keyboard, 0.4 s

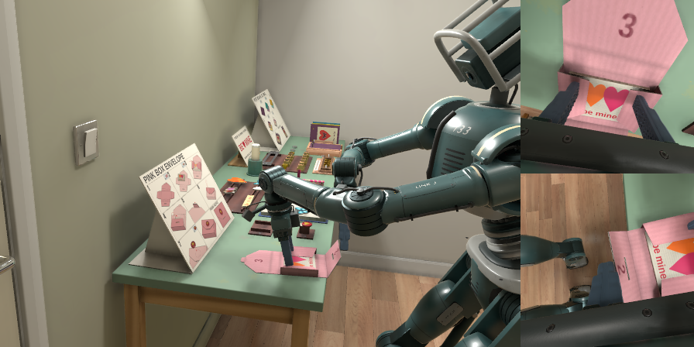R 241 535 1154, -2 87 -50, -100 1 7, 0. L 99 567 1163, 24 97 -2, 8 1 100, 75. Base. Camera 597, 1 29 96, 100 -4 0

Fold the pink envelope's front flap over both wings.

R> a25 f16 w2 L> x1
